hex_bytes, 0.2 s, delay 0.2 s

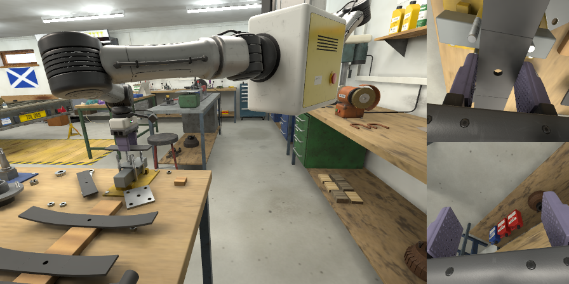R 381 47 1228, 0 100 0, 72 0 69, 94. L -313 232 728, 0 100 0, -12 0 -99, 45. Base. Camera 383, -1 30 95, 100 4 0

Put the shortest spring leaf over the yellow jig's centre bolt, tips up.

8008008008008008000007F18008B880E7FE800A10800800800
